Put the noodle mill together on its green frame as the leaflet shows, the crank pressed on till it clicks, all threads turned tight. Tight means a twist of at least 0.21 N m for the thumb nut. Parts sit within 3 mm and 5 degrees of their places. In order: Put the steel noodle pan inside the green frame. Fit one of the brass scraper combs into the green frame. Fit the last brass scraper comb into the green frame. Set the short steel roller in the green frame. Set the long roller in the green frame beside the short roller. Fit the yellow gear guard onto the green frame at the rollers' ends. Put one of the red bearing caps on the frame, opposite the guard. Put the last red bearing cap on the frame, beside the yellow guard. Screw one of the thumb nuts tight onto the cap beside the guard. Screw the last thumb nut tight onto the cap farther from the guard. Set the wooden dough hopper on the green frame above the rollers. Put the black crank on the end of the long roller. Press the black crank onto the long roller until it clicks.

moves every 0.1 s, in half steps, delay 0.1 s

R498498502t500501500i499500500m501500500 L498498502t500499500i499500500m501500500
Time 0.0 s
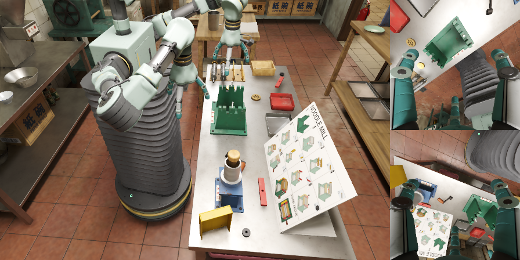C543 R484626426500600500523500597142t500418647i571541647m429541647e444595376 L530626491500600500477500403142t500582647i571459647m429459647e515578559

Rt500509500i492496500m508496500 L505508507500508500500t500491500i492505500m508505500
Rt500512500i490494500m510494500 L517524516500520500500t500488500i490506500m510506500
Rt500511500i491494500m509494500 L532550526500544500500t500489500i490506500m510506500
R499496504t500508499i491495499m509495499 L550572535500574500500t500492500i491505500m509505500
Rt500506500i491495500m509495500 L559588542500602500500t500494500i490506500m510506500
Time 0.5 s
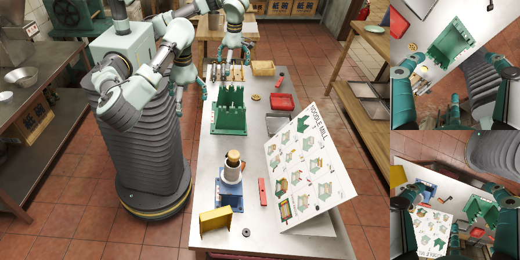C543 R484626426500600500523500597122t500431647i560534647m440534647e444595376 L533630493500600500465500406122t500569647i560465647m440465647e516580561

Rt500505500i491495500m509495500 L565592545500622500500t500495500i490506500m510506500
Rt500506500i490494500m510494500 L561588543500628500500t500495500i490505500m510505500
Rt500507500i490494500m510494500 L552578539500628498500t500493500i490505500m510506500
Rt500508500i490494500m510494500 L541562532500610498500t500492500i490506500m510506500
Rt500508500i490494500m510494500 L530546526500584498500t500492500i490506500m510506500
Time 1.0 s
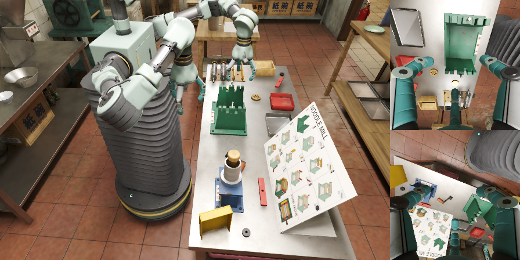C543 R484626426500600500523500597096t500440647i547527647m453527647e444595376 L544646500499600500412500452096t500561647i546473647m454473647e519588566

Rt500508500i490494500m510494500 L521530517500552500500t500491500i490506500m510506500
Rt500508500i490494500m510494500 L510516511500528500500t500491500i490506500m510506500
Rt500508500i489494500m511494500 Lt500492500i489506500m511506500
Rt500511500i494497500m506497500 Lt500489500i489506500m511506500
Rt500512500i495497500m505497500 L498498502t500488500i489506500m511506500
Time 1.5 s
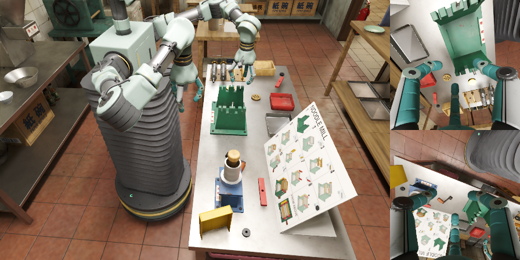C543 R484626426500600500523500597065t500452647i532518647m468518647e444595376 L548653503500600500401500489064t500547647i532482647m468482647e520591568

Rt500512500i497498500m503498500 Lt500487500i495503500m505503500
Rt500501499i497498499m503498499 Lt500487500i496503500m504503500
Rt500511496i483490493m517490493 Lt500493499i498501499m502501499
R497496505t500505500i499499500m501499500 L497496505t500489496i484509493m516509493
Rt500503501 L497494505t500496499i497502499m503501499
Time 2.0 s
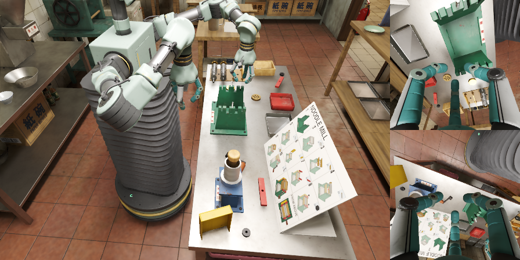C543 R484626426500600500523500597035t500469645i519511644m481511644e444595376 L549653503500600500401500489036t500528646i521488646m479488647e520591568

R495496507t500500501i502501501m498501501 Lt500485495i483510491m517510491
Rt500500501i504502501m496502501 Lt500501502i507496503m493496503
R497496505 Lt500502502
Ri503502501m497502501 L496498503t500506503
hold
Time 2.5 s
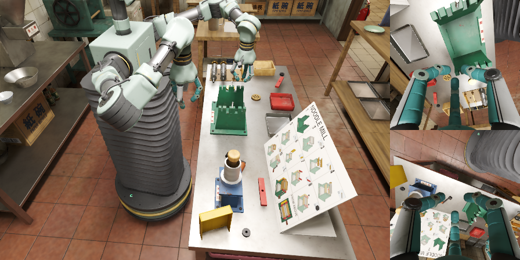C543 R484626426500600500523500597043t500470647i525514646m475514646e444595376 L548652503500600500401500489027t500523646i518490646m482490646e520591568

B501500499
B505500489
B514499471
B523497453
B528496443
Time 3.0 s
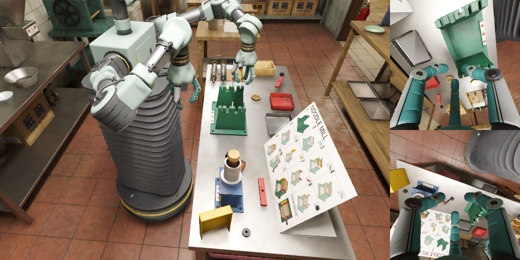C543 R482625424500600500526500597044t500470647i526515647m474515647e442595374 L549652499500600500400500492032t500524647i520488646m480488646e524591564

B527496444
B522497454
B513499473
hold
hold
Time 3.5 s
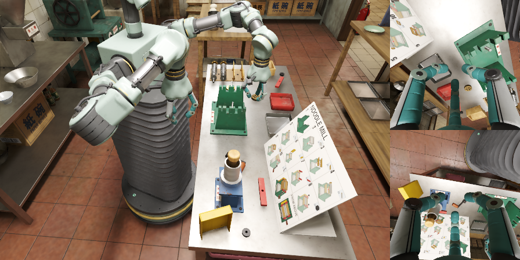C543 R479627407499600501541500591044t500470647i526515647m474515647e429595367 L557653469500600501400500509032t500524647i521488646m480488646e542591540

hold
hold
hold
R505502495
hold
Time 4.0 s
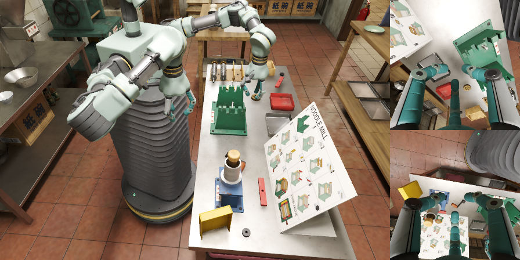C543 R478626409500600500541500591044t500470647i526515647m474515647e429595367 L556652471500600500400500509032t500524647i521488646m480488646e542591540

hold
hold
hold
hold
hold
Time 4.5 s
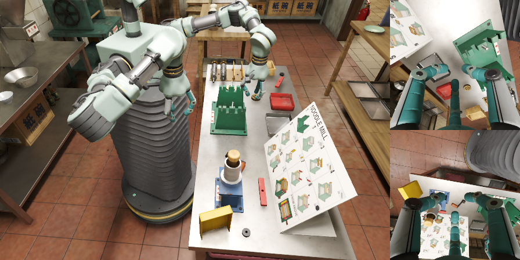C543 R478626408500600500541500591044t500470647i526515647m474515647e429595367 L556652471500600500400500509032t500524647i521488646m480488646e542591540

L515518508
L535540515
L558570526
L575592531
L588604535
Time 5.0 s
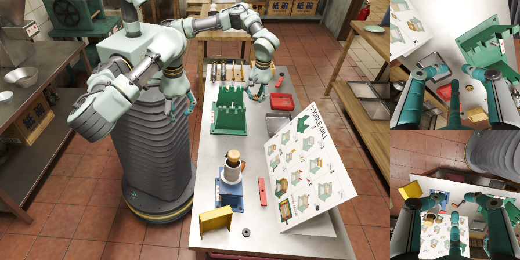C543 R478626408500600500541500591044t500470647i526515647m474515647e429595367 L560657472500600500400500509032t500524647i521488646m480488646e543594541

L590608535
L584600534
L573586530
L556568524
L541550518
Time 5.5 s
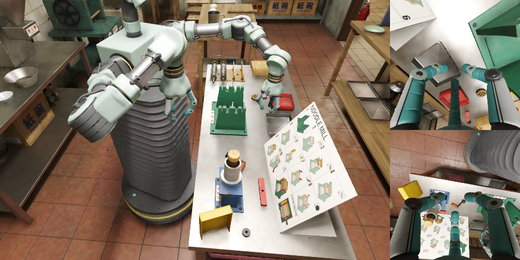C543 R479626408500600500541500591044t500470647i526515647m474515647e429595367 L577677478500600500400500509032t500524647i521488646m480488646e545607541

L524530513
hold
hold
L498498502
hold
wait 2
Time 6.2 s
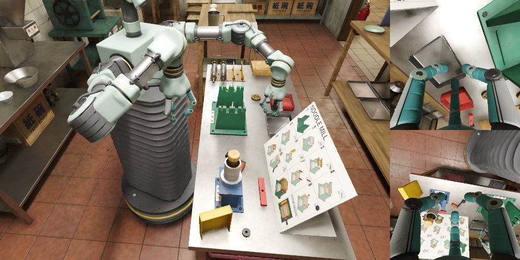C543 R478626408500600500541500591044t500470647i526515647m474515647e429595367 L583684480500600500400500509032t500524647i521488646m480488646e546612540

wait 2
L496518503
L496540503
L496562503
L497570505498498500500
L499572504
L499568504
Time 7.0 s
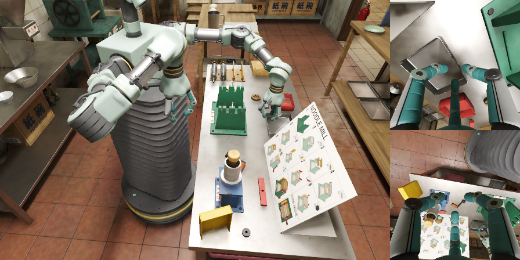C543 R478626408500600500541500591044t500470647i526515647m474515647e429595367 L583693480500600500400500508032t500524647i521488646m480488646e546617539

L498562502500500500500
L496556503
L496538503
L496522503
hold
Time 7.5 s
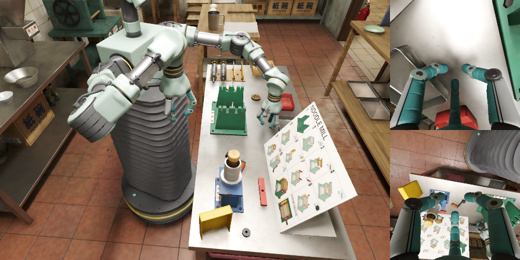C543 R478626408500600500541500591044t500470647i526515647m474515647e429595367 L583705481500600500400500508032t500524647i521488646m480488646e545625538

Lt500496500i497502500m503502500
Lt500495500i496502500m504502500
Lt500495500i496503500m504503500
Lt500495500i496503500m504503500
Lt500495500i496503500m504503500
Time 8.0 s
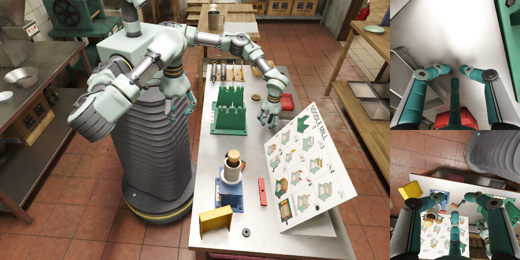C543 R478626408500600500541500591044t500470647i526515647m474515647e429595367 L583705481500600500400500508024t500519647i517490647m483490647e545626537

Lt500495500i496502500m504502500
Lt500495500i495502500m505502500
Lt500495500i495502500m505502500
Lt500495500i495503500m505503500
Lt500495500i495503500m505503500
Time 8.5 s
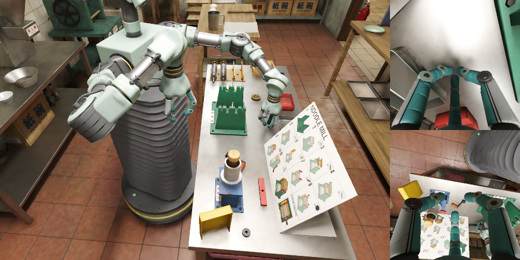C543 R478626408500600500541500591044t500470647i526515647m474515647e429595367 L583705481500600500400500508009t500512647i511493647m489493647e545626537

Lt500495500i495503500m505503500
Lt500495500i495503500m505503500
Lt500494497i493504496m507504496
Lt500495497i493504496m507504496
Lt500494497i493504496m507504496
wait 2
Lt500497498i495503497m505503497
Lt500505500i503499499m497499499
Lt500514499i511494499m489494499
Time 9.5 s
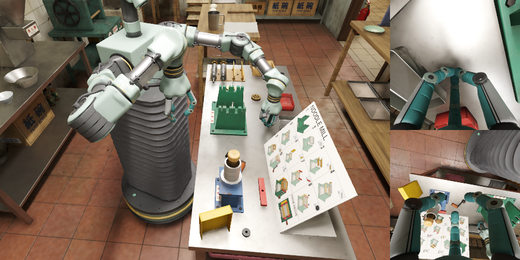C543 R478626408500600500541500591044t500470647i526515647m474515647e429595367 L583705481500600500400500508000t500506647i507496647m494496647e545625537

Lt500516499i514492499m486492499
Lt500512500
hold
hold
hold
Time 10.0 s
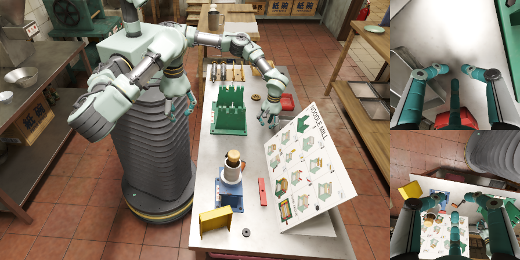C543 R478626408500600500541500591044t500470647i526515647m474515647e429595367 L583705481500600500400500508029t500523646i519489646m481489646e545625537

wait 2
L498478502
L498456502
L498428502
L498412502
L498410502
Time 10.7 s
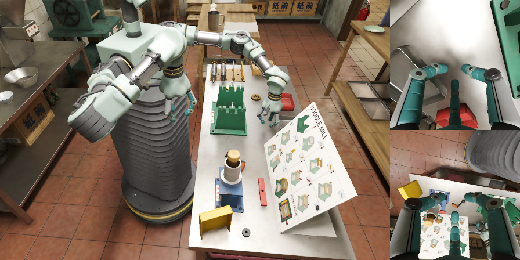C543 R478626408500600500541500591044t500470647i526515647m474515647e429595367 L583701480500600500400500508032t500524647i521488646m479488646e546622538

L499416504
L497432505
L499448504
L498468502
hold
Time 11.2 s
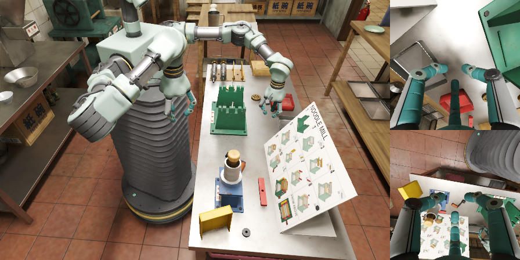C543 R478626408500600500541500591044t500470647i526515647m474515647e429595367 L583686481500600500400500508032t500524647i521488646m479488646e546613540

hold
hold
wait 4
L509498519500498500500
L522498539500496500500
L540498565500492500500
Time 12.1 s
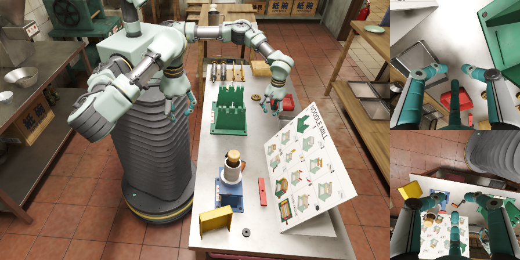C543 R478626408500600500541500591044t500470647i526515647m474515647e429595367 L583684481500600500400500508032t500524647i521488646m479488646e546612540

L553498583500488500500
L561498594500486500500
L561498596500484500500
L556498589500484500500
L546496576500484498500
